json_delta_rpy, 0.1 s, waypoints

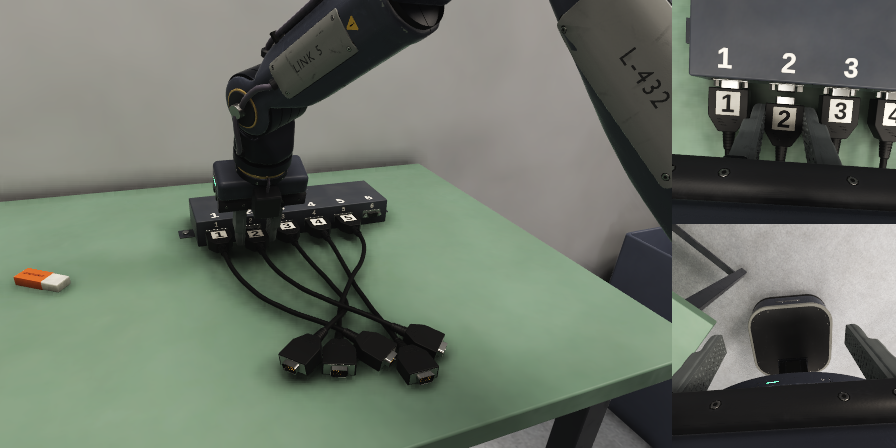R 445 6 222, 0 0 -100, 0 -100 0, 110. L 332 733 28, 27 26 -93, 70 -71 0, 33. Camera -190 401 346, 83 34 -44, 40 -92 5

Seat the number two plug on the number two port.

{"right": {"position": {"x": 0.2, "y": -0.1, "z": -0.1}, "rotation": {"roll": 0.1, "pitch": -0.1, "yaw": 0.0}}, "left": {"position": {"x": 5.8, "y": 6.8, "z": 0.0}, "rotation": {"roll": 0.7, "pitch": -0.4, "yaw": 0.1}, "grip": 0.20}}
